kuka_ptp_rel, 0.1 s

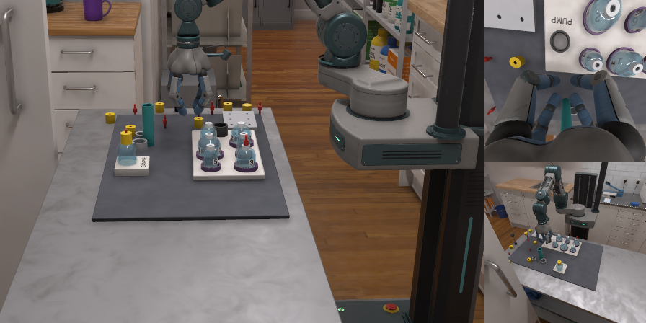R joints 63 -66 26 102 -1 52 -46, 525 -124 111, -1 1 -100, 65 76 0, 33, tips 0 -26 157, 26 0 158, 0 26 158, -26 0 158. Torso joints 590. Camera 539 1809 743, -7 -92 -38, -100 7 2

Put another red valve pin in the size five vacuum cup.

PTP_REL {A1 -0.15, A2 2.89, A3 3.02, A4 -3.80, A5 0.00, A6 0.82, A7 -2.74}
GRIP(32.9)
